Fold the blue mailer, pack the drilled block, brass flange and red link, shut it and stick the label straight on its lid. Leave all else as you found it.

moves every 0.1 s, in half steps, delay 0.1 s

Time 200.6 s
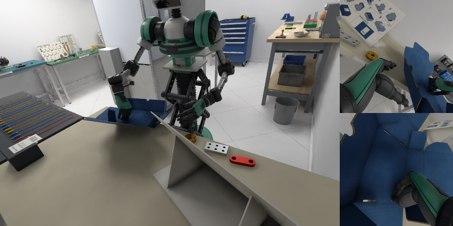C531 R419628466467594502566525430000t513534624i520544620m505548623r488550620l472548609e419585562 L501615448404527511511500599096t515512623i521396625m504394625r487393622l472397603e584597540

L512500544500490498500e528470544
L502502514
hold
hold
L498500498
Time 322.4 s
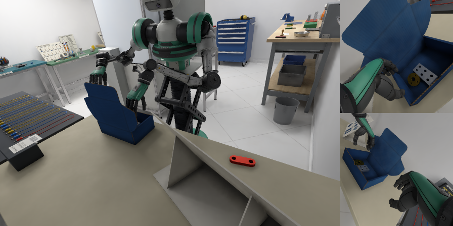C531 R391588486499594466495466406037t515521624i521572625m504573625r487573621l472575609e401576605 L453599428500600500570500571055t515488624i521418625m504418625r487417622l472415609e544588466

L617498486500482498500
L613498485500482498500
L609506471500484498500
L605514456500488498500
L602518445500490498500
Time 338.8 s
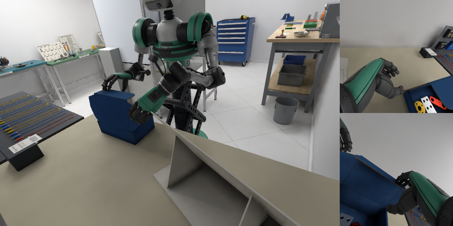C531 R419581453463568437463427443074t515506624i521594625m504596625r487593622l472596606e427601574 L459579393442571540553495585037t515479624i521428626m504428625r487427622l472425609e546579457

R455488516509494467500t500504500i500498500m500498500r500501500
R454492514509494465500t500504500i500491500m500493500r500499500l500498501
R452494514509494465500t500503500i500490501
R450494513509492463500t500504500r500500499
R450494513511492463500t500504499i499494500m500497500r500499500l500499500
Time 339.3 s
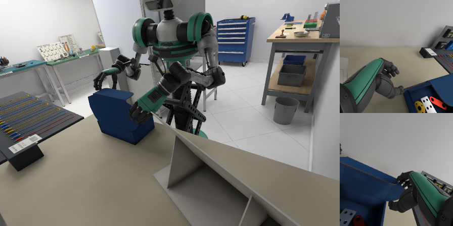C531 R409578457489580441447445435063t515516624i522593625m504595625r487589622l472591609e419597575 L459579393442571540553495585037t515479624i521428626m504428625r487427622l472425609e546579457

R452492512509494463500t500504499i499495500m500497500r500499500l500498501
R454492512509494465500t500505499i500496500m500496500l500498501
R454494514509492465500t500498501i500499500m500498500r500498500l500496500
R454494514509492465500t500500501i500494500m500493500r500493500l500491500
R452494512509494463500i500489500m500489500r500488500l500490500
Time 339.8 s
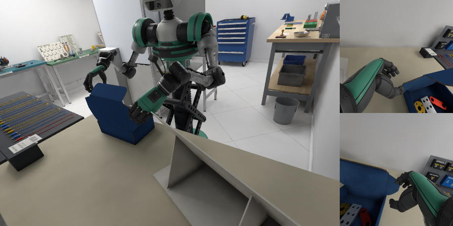C531 R397577461520584449438470427054t515520624i521586626m504591625r487587622l473586610e409592575 L459579393442571540553495585037t515479624i521428626m504428625r487427622l472425609e546579457

R452494512509494465500t500502500i500489500m500488500r500488500l500491500
R454494512507492465500i500495500m500488500r500495500l500496500
R454494512507492465500m501500500r500496500l500498500
R455496506509492467500t500507499i500496499m500501500l500499500
R456498494508492471500t499500500i500498500m500496500
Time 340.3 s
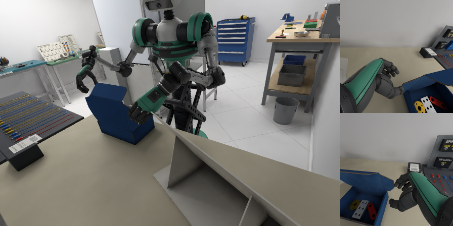C531 R386576464549576457438496422040t515521624i521575626m504578625r487575622l473576609e403587572 L459579393442571540553495585037t515479624i521428626m504428625r487427622l472425609e546579457

R462504456504490482500t500502500i500497500m500496500
R469510419501488492500t500497500i501500500m500499500
R481516406500490500500t500499500i500499500m500499500
R491518418500494502500t500498500i500501500m500498500
R497512451500498502500
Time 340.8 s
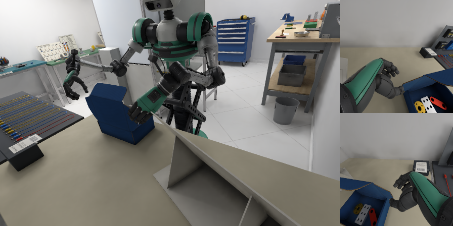C531 R378578449562570465446506416036t515522624i521572625m504575625r487573622l473575609e398580556 L459579393442571540553495585037t515479624i521428626m504428625r487427622l472425609e546579457

R500504482500500502500
hold
hold
R510502497497500504500t500502500i500497500m500497500r500497500l500498500 L493502509498500502500t500497500i500504500m500503500r500503500l500503500
R523506493494500503500t500504500i500495500m500495500r500495500l500496500 L487506518495500503500t500495500i500506500m500505500r500506500l500505500
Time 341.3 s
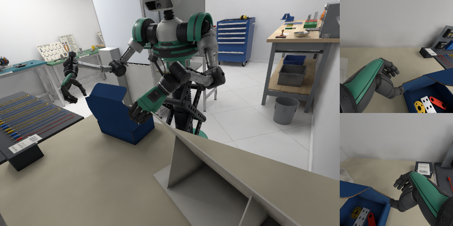C531 R378579445562571465447505415036t515522624i521573625m504573625r487573622l473575609e399578550 L459579393442571540553496585036t515479624i521428626m504428625r487427622l472425609e546579457

R531508492493500505500i500495500m500495500r500495500l500496500 L484508526493500505500i500506500m500505500l500505500
R531508494493500505500t500504500i500495500m500495500r500495500l500496500 L484508526493500505500t500496500i500506500m500505500r500506500l500505500
R525506491t500503500i500495500m500495500r500495500l500495500 L483506518t500496500i500506500m500505500r500506500l500505500
R517506490t500503500i500495500m500495500r500495500l500495500 L484506512t500496500i500506500m500505500r500506500l500505500
R514506490t500503500i500495500m500495500r500495500l500495500 L485506508t500496500i500507500m500505500r500506500l500505500
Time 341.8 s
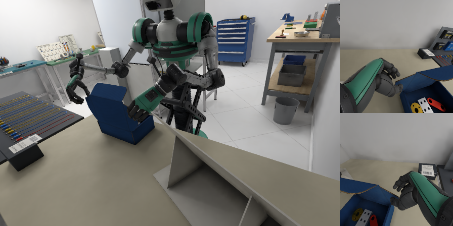C531 R385581442559571462447499415023t515527624i521564626m504565625r487565622l473568609e402582552 L454581398440571537553501585021t515473624i521438626m504436626r487437622l472433609e546583461

R513506492t500504500i500495500m500495500r500495500l500495500 L487506508t500496500i500507500m500505500r500506500l500505500
Rt500504500i500494500m500495500r500495500l500494500 Lt500495500i500507500m500505500r500506500l500505500
R504500501t500504500i500494500m500495500r500495500l500494500 L497500504t500495500i500507500m500506500r500506500l500505500
Rt500504500i500494500m500495500r500495500l500494500 Lt499495500m500506500r500506500l500505500
Rt500504500i500494500m500495500r500495500l500494500 L500500500t499495500m500506500l500505500
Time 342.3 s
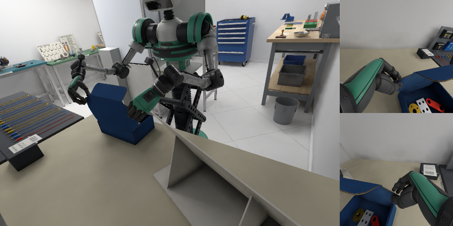C531 R387582441559571462447499415009t515532624i521556626m504557625r487557622l473560610e403583551 L452582400440571537553501585005t516466624i521448626m504444626r487446622l472441609e545583461

Rt500504500i500495500m500495500r500495500l500494500 Lt500495500l500505500
R500500500500502500500t500505500m500496500r500496500 L502500500500496500500t500495498i499505498m500501499r500505499l500508500
R502500502500516500500t500505498i500496498m500499499r500494500l500494500 L502500502500484500500t501487495i499510496m500502498
R505500505500530500500t501513495i499492496m500498498 L503500506500470500500t502479491i498513494m500504496r501504498
R509500509500538500500t502520491i499488494m500496497 L507500511500462500500t502477491i498512495r502505498
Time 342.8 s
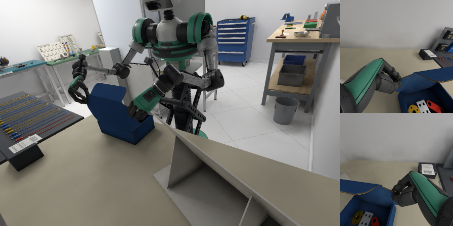C531 R387582441556571458441499419000t515536624i521551626m504552625r487550622l472551610e403583553 L452582400437571532547501588000t515464624i521450625m504449625r486450622l472451609e546584463

R511498512500538500500t502520492r501495498 L506500513500460500500i499512495m500504498
R511500512500538500500t502520492i498487495m500496498r501494497 L506502515500460500500t503478491i500513495r501505498
R513500512500538500500 L506502517500460500500r501506497
R518500513500540500500i498488495 L505502521500460500500i499512495
R520500513500540500500 L503502523502460498500
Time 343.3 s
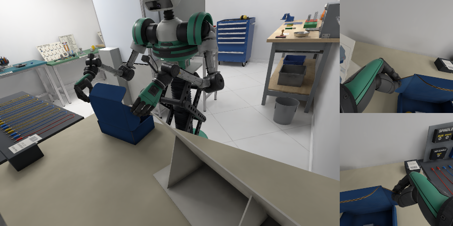C531 R389582444538571441417499445000t515537624i519550625m504551624r486550623l473549610e409590558 L454582403429570508512502599000t514463624i518451625m504449624r487448623l472451609e548591471

R523500511500538498500 L499502524502462498500
R525500509500538498500 L496502528502462500500
R529500506500538500500 L494502529500462500500
R532500504500536500500 L490502531500464500500
R534500501502532498500e519504480 L484502530502468500500e468506514
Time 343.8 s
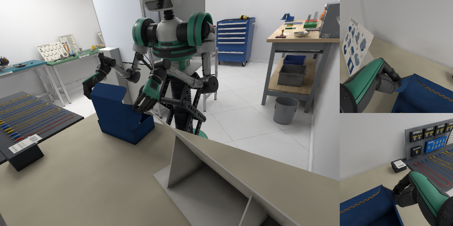C531 R394582446515570430403499477000t514538623i519551625m504551624r487549622l473549610e420596557 L454582408431570483477501597000t514463624i519451625m504449624r487449622l472451609e542597480

R535500497502528498500e503496480 L480502530502472500500e476498497
R533500492500524500500i501485493e503494476 L476500527500476498500e482492485
R534500489500520500500e506494475 L474502525500480498500m501502499r500502499e480488481
R535500483502514498500t501518493i501485494r501500500e502490472 L473502521502484500500e478488483
R533500480502510498500e500490472 L471504518502488500500e476490487
